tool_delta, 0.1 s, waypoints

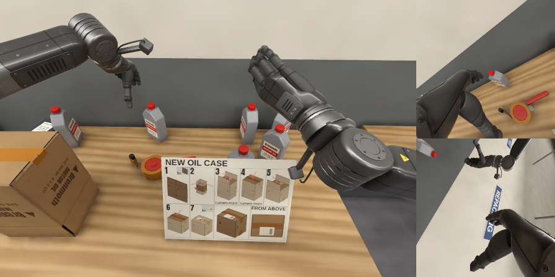R 157 185 392, 30 -7 95, -93 -26 27, 96, tips 15 -12 123, 21 105 124, 4 107 125, -13 106 122, -28 105 102. L -237 321 543, 0 100 0, 11 0 -99, 96, tips 15 23 117, 21 -116 118, 4 -117 119, -12 -118 115, -28 -115 95. Base. Head 0 43. Camera 1482, 0 69 72, 100 0 0

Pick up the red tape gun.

R501501502500500501500t500500500i500501500m500500500r500500500l500500500 L501502550499500500500t500500500i500500500m500499500r500501500l500500500 B500500500 E499500
